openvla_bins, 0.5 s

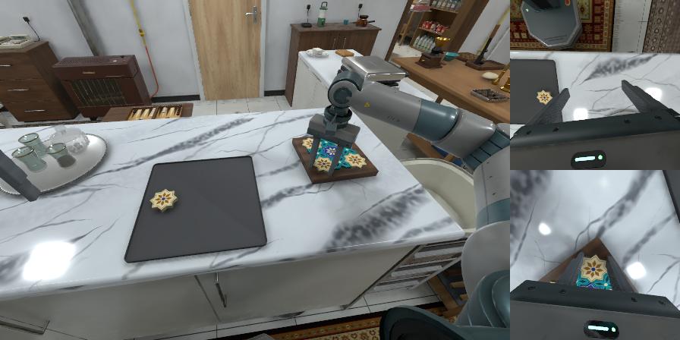R 217 -10 690, 0 72 70, -82 -40 41, 54. L -493 58 386, 0 72 70, -96 20 -21, 128. Base. Head -17 44. Camera 1414, 0 -72 -70

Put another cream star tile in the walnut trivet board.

128 127 127 128 128 128 138 128 128 128 128 128 128 255 128 128 128 128 128
